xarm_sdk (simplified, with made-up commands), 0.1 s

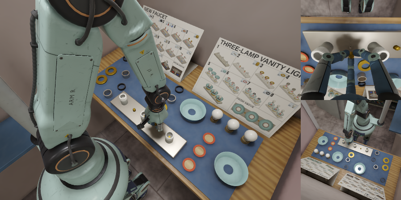R 271 -60 89, 0 1 -100, 49 87 1, 10, tips 0 -12 146, 12 7 146, -11 7 146. Base. Camera 41 -279 743, 39 42 -82, 69 -72 -4
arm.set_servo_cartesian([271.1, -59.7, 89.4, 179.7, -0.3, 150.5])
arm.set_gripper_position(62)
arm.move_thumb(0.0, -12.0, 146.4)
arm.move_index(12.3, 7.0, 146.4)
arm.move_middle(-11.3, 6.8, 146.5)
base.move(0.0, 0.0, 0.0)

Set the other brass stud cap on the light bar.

arm.set_servo_cartesian([270.8, -60.1, 85.1, 180.0, -0.2, 150.4])
arm.set_gripper_position(0)
arm.move_thumb(0.0, -6.2, 143.5)
arm.move_index(4.9, 2.9, 143.0)
arm.move_middle(-4.3, 2.6, 142.6)
base.move(-0.1, 0.0, 0.0)
